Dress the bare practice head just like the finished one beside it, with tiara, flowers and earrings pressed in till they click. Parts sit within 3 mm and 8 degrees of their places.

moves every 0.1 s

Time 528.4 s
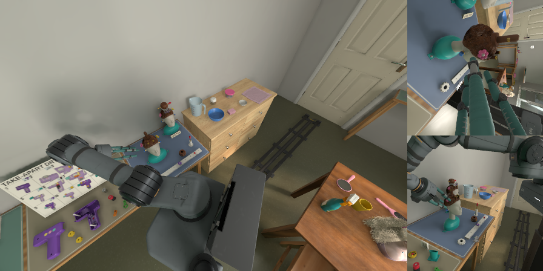C553 R391686361566561544516431571042e383601312

Re502507492
R501503497498498500540
R502515478488492502540e505488485
R505527462478485503540e508476482
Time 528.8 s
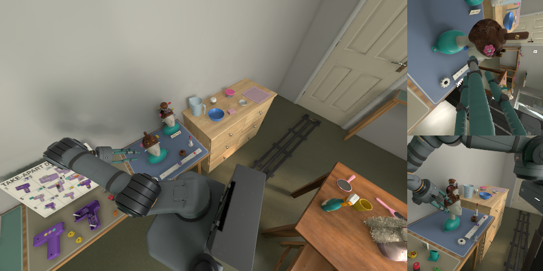C553 R392690355561567542511441580052e384600308

R514532459473480505538e514471486
R525533467473478506500e519469498
R534533475474477507500e524474508
R539533480475476508500
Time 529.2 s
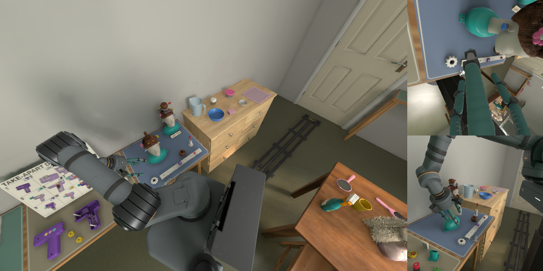C553 R403705342543585530484475595086e392589305

R543533483477475509500
R545532485479475509500
R543529486482477509500
R540526488485479509500
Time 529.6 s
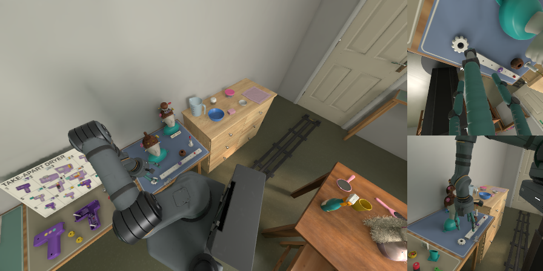C553 R421718335522597515452497588086e409587315

R538525489487479510500
R538525491488479510500
R536523492490481509500
R527517494493486507500
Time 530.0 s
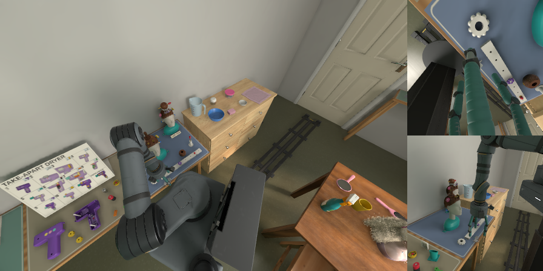C553 R436728331504600502428502570086e433595321

R517511495496491505500
R508505498
hold
hold
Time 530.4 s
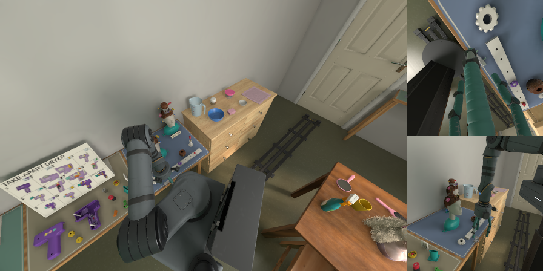C553 R439730330501600500424501566086e441597323

hold
hold
hold
R499500499
R498500499 B499498500
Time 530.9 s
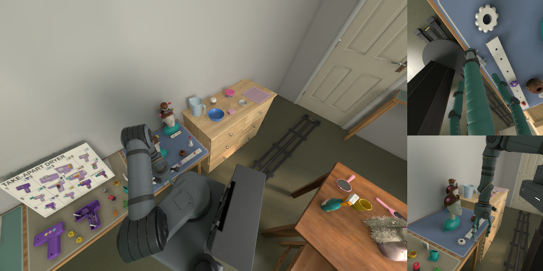C553 R439730330501600500425501566086e440597322

R497500498 B498497500
R497500497 B498496500
R496500496 B498495500
R494500496 B497493500
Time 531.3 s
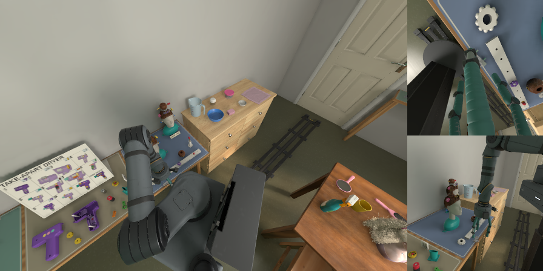C553 R437730329501600500425501566086e439597321

R493500495 B496492500
R492500494 B495491500
R492500493 B495491500
R491500492 B495490500
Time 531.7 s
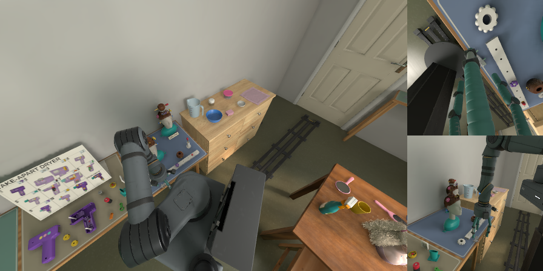C553 R434730327501600500425501566086e436597319

R490500491 B494489500
R489500491 B493488500
R489500491 B494487500
R488500491 B494486501
